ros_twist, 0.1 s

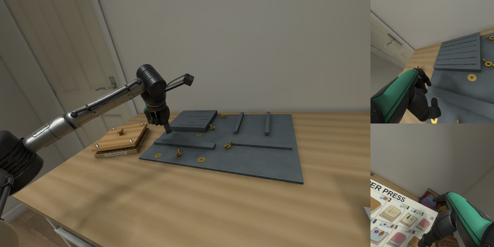R 449 -341 338, 42 0 -91, 91 0 42, 96, tips 15 -12 123, 21 106 124, 4 106 125, -13 107 122, -28 104 102. L 565 474 73, 0 1 -100, -56 -83 -1, 19, tips 17 -23 107, 17 -71 107, 6 -43 74, -10 -40 66, -22 -39 59. Base. Head 39 11. Camera 217 59 331, 67 62 -42, 60 -78 -20

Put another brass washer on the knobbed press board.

right_twist: {linear: {x: 0.000, y: 0.000, z: 0.000}, angular: {x: 0.00, y: 0.00, z: 0.00}}
right_gripper: {position: 0.096}
right_thumb: {thumb_x: 0.000, thumb_y: 0.000, thumb_z: 0.000}
right_index: {index_x: 0.000, index_y: 0.000, index_z: 0.000}
right_middle: {middle_x: 0.000, middle_y: 0.000, middle_z: 0.000}
right_ring: {ring_x: 0.000, ring_y: 0.000, ring_z: 0.000}
right_little: {little_x: 0.000, little_y: 0.000, little_z: 0.000}
left_twist: {linear: {x: -0.041, y: -0.235, z: -0.020}, angular: {x: -0.01, y: -0.10, z: -0.17}}
left_gripper: {position: 0.019}
left_thumb: {thumb_x: 0.000, thumb_y: 0.000, thumb_z: 0.000}
left_index: {index_x: 0.000, index_y: 0.000, index_z: 0.000}
left_middle: {middle_x: 0.000, middle_y: 0.000, middle_z: 0.000}
left_ring: {ring_x: 0.000, ring_y: 0.000, ring_z: 0.000}
left_little: {little_x: 0.000, little_y: 0.000, little_z: 0.000}
cmd_vel: {linear: {x: 0.000, y: 0.000}, angular: {z: 0.00}}
head: {pan: 0.00, tilt: 0.00}
